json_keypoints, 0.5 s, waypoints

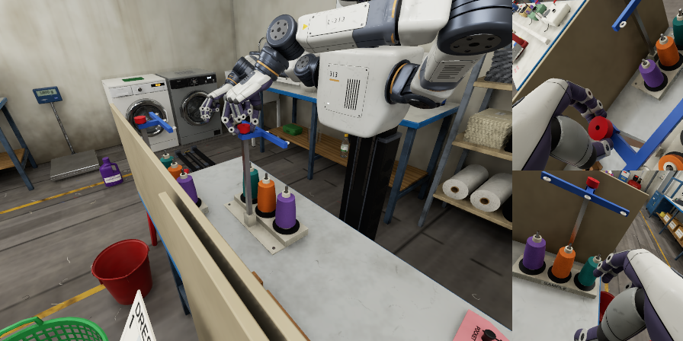R 459 -301 238, 25 22 -94, 96 -18 21, 73, tips 15 3 124, 24 91 126, 6 91 125, -10 40 66, -22 39 59. L 544 30 317, 0 0 -100, -92 39 0, 24, tips 16 -28 124, 24 -68 125, 6 -66 125, -10 -43 55, -22 -41 51. Camera 857 556 535, -48 -73 -49, -82 57 -4
{"right": {"points": [428.8, -327.0, 351.7, 414.1, -292.6, 228.5, 503.8, -309.8, 248.4], "thumb": [14.9, 2.5, 124.5], "index": [24.0, 91.0, 125.6], "middle": [6.1, 90.9, 125.1], "ring": [-9.8, 39.8, 65.6], "little": [-21.5, 39.2, 59.1]}, "left": {"points": [543.8, 29.1, 436.8, 523.5, 38.2, 316.8, 564.1, 20.9, 316.8], "thumb": [15.8, -27.9, 124.0], "index": [23.8, -67.7, 124.8], "middle": [6.2, -66.4, 124.6], "ring": [-10.3, -43.3, 55.5], "little": [-21.9, -41.5, 50.8]}}

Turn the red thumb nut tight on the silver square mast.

{"right": {"points": [428.7, -327.5, 351.3, 414.0, -293.0, 228.1, 503.6, -310.2, 248.0], "thumb": [14.9, 2.8, 124.5], "index": [23.9, 91.4, 125.4], "middle": [6.1, 91.1, 125.1], "ring": [-9.8, 39.8, 65.8], "little": [-20.9, 39.0, 58.3]}, "left": {"points": [544.8, 29.1, 436.8, 541.9, 44.0, 316.9, 548.5, 15.3, 316.8], "thumb": [16.6, -45.9, 118.9], "index": [22.4, -57.5, 122.1], "middle": [6.1, -58.4, 121.7], "ring": [-10.6, -43.7, 55.2], "little": [-21.5, -41.4, 50.8]}}
